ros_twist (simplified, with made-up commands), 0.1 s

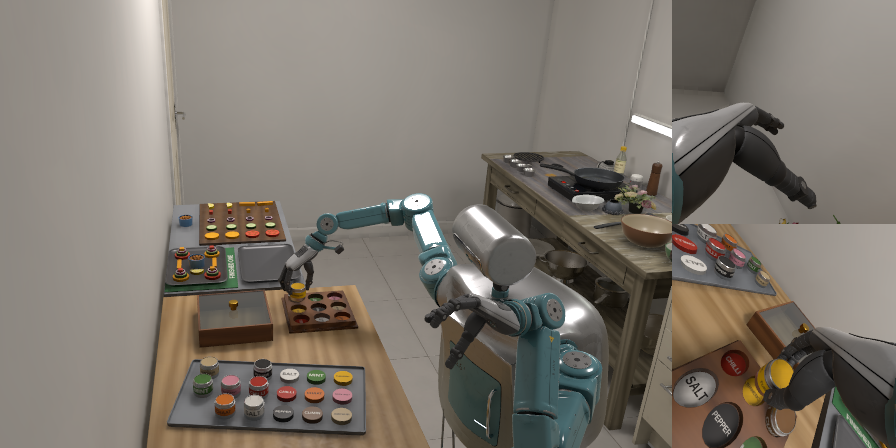R 336 -645 98, 1 0 -100, 100 0 1, 43, tips 16 18 124, 24 76 125, 7 75 125. L 455 259 468, 88 9 -46, -45 -8 -89, 96, tips 15 12 123, 21 -106 124, 4 -106 125. Base. Camera 1036 1012 1059, -41 -83 -38, -90 44 3

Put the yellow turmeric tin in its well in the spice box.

right_twist: {linear: {x: -0.007, y: -0.003, z: -0.004}, angular: {x: 0.00, y: 0.00, z: 0.00}}
right_gripper: {position: 0.028}
right_thumb: {thumb_x: 0.000, thumb_y: 0.000, thumb_z: 0.000}
right_index: {index_x: 0.000, index_y: 0.000, index_z: 0.000}
right_middle: {middle_x: 0.000, middle_y: 0.000, middle_z: 0.000}
left_twist: {linear: {x: 0.000, y: 0.000, z: 0.000}, angular: {x: 0.00, y: 0.00, z: 0.00}}
left_gripper: {position: 0.096}
left_thumb: {thumb_x: 0.000, thumb_y: 0.000, thumb_z: 0.000}
left_index: {index_x: 0.000, index_y: 0.000, index_z: 0.000}
left_middle: {middle_x: 0.000, middle_y: 0.000, middle_z: 0.000}
cmd_vel: {linear: {x: 0.000, y: 0.000}, angular: {z: 0.00}}
